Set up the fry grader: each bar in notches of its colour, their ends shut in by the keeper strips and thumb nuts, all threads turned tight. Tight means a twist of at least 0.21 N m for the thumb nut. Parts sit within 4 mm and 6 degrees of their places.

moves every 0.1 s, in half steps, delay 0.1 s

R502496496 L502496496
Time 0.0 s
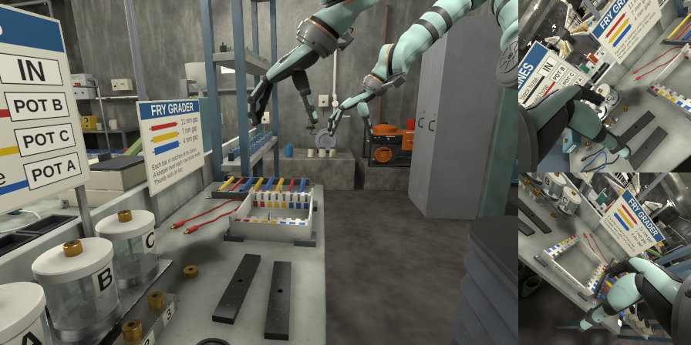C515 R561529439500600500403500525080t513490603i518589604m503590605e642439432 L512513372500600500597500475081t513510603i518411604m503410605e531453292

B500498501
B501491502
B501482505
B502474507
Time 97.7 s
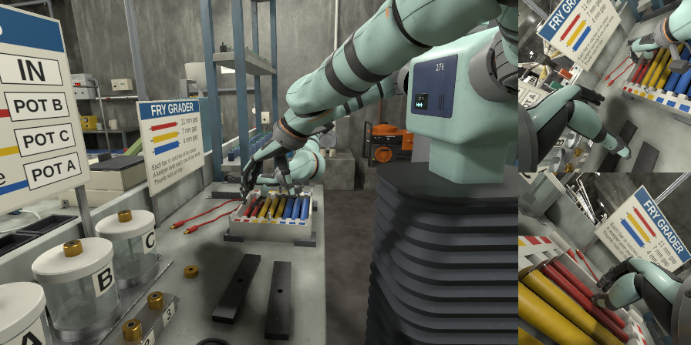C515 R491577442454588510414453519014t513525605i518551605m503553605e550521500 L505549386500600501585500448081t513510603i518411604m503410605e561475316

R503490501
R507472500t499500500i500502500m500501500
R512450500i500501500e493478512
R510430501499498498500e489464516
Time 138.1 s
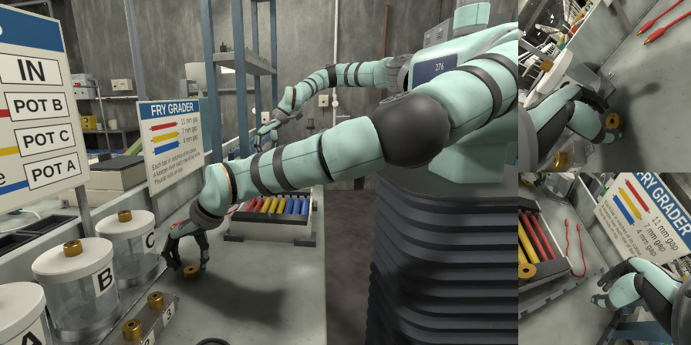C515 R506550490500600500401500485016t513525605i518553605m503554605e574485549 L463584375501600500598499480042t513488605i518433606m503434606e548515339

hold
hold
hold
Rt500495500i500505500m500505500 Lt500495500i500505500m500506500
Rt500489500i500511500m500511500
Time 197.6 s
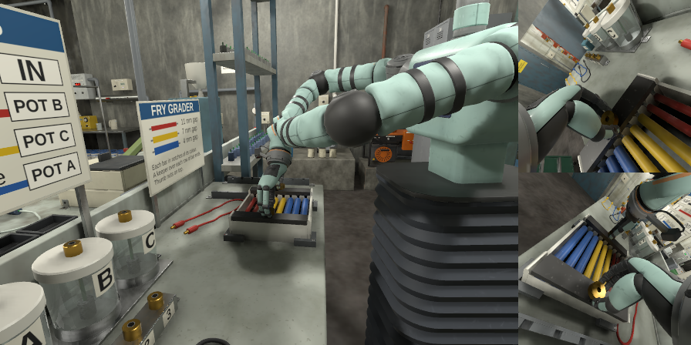C515 R514571463500600500456500410021t509522604i518557605m503554605e561491537 L504571413500600499541501591024t513481604i518445606m503445606e541513367

Rt506507499m500499500
Rt505505499i500497499 Lt499497499i500505498m500503499
R508496497500494500500t502502500i500499500m500500501 L506496501502496499500t500499500i500502500m500501500
R508496497500488500500t500499500i500501500m500501500 L506496501502482499500t500501500i500499500m500499500
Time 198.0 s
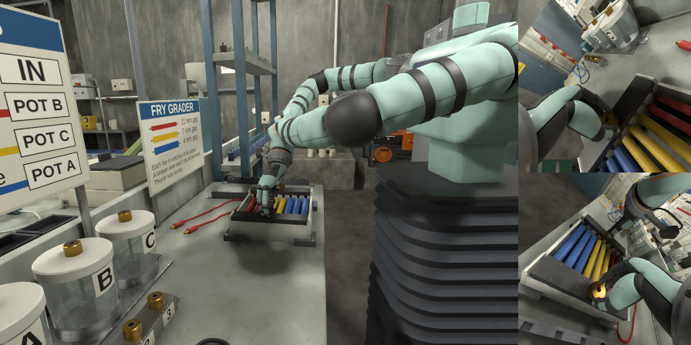C515 R514571463500600500455500411021t509521604i518557605m503553605e561491537 L504571413500600499541501591024t513481604i518445606m503445605e541513367

R508498497500478500500t500498500i500501500m500502500 L506498501503444501500t500501500i500499500
R508498497502468499500t500498500i500501500m500503500 L506498501501404502500t500502500i500498500m500498500
R506498498502464499500t500497500i500502500m500503500 L504496500500386500500t500503500i500498500m500498500
R504498500500466500500t500496500i500503500m500504500 L504494500501382502500t500504500i500495499m500494499
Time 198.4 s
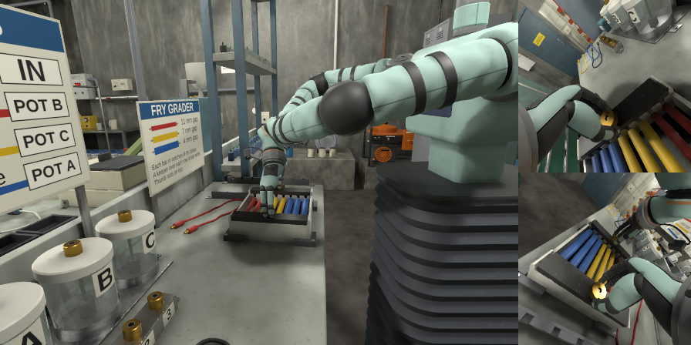C515 R515571463500600500469500405025t509519604i518559605m503556605e561494537 L505571413501600499501501600027t513482604i518442606m503443606e540508375

R502498499500466500500i500502500 L506496498501384502500t500502500i499494499
R502496496500466500500 L505496497500384500500t500499500i500496499m500497500
R502496496498466501500t502499500m500502500 L504496495500384500500i500499500
R502496496500466500500t503500500m500502500 L505496497503386501500t499499500i500501500e499524472
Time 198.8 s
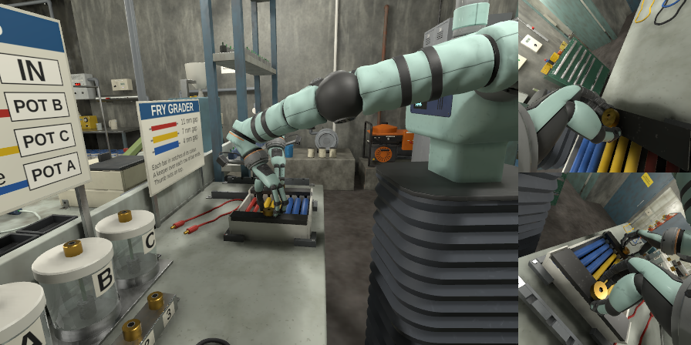C515 R515571464500600500495500400032t509516604i518562605m503560605e560499535 L505571413500600499422501563035t513485604i517436606m503437605e540505385

R503496498501468502500 L505498497503386501500e497538433
R503496498501468502500t502501500 L506500494500384500500i500501500e501544406
R502496499500466500500 L505496497500384500500e508538390
R502496499500466500500 L503494498501384502500
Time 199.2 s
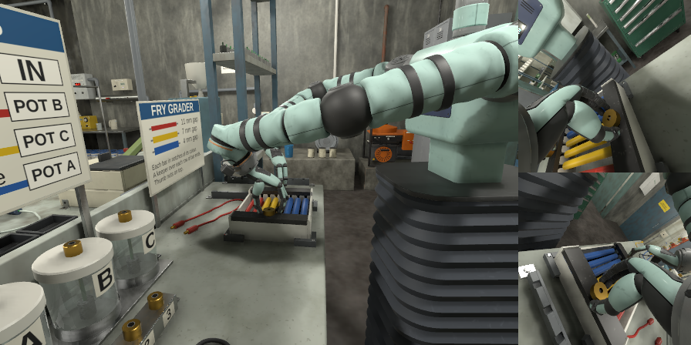C515 R515571463500600499521499402033t512516604i518562605m503562605e558502532 L506572414500600500402500479034t513484604i518437606m503438606e540511372

R503498498502468499500 L503496498501384502500t500499500
R503498498502468499500e482500471 L503498498503384501500
R503496501501468502500 L503498501503384501500
R503496501501470502500 L503496501501394502500
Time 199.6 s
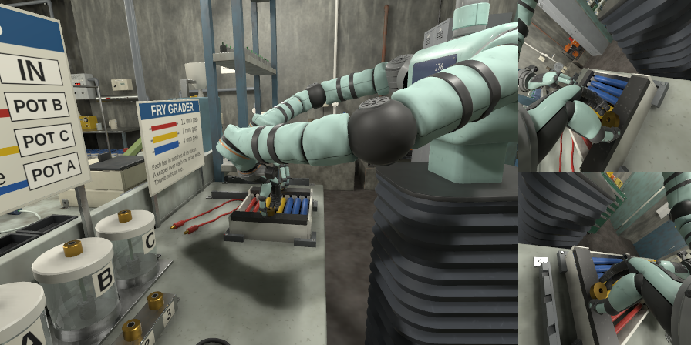C515 R515571463501600500545499411032t512517604i518562605m503562605e555503527 L506571413500600499455499410034t512484604i518438606m503438606e546517346

R503496501500480500500 L504496502504436502500
R501498502 L504496502504478502500
hold
hold
